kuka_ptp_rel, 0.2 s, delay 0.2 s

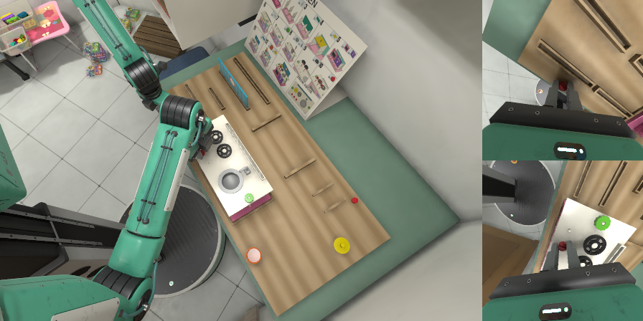R joints -2 3 -38 106 1 -102 101, 360 -31 950, 0 0 -100, 89 45 0, 17. L joints 54 40 -123 98 40 -46 -68, 344 240 828, 0 0 -100, 41 -91 1, 17. Torso joints 940. Base. Camera 320 -348 1620, 16 32 -93, 81 -58 -6

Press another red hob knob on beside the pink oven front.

R: PTP_REL {A1 -0.03, A2 -0.03, A3 0.11, A4 -1.30, A5 0.00, A6 1.24, A7 -0.13}
R: GRIP(0.0)
L: PTP_REL {A1 0.07, A2 -0.06, A3 -0.02, A4 -0.15, A5 0.27, A6 0.10, A7 -0.20}
L: GRIP(0.4)
